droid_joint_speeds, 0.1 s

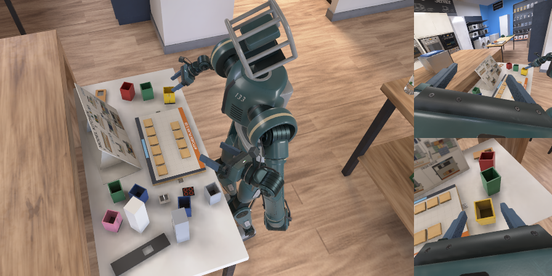R joints -52 15 41 140 -140 49 0, 268 -435 126, 74 -18 -65, -22 -98 1, 76. L joints 14 46 53 133 -61 83 -33, 305 288 507, 58 -82 -7, -76 -50 -43, 110. Torso joints 492. Base. Camera 538 868 1411, -20 -57 -80, -95 31 2

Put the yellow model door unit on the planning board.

[-0.06, -0.02, 0.03, 0.04, 0.03, -0.02, -0.01, 0.31, 0.00, 0.00, 0.01, 0.00, 0.01, 0.01, 0.00, 0.00, 0.000, 0.000, 0.000, 0.00]
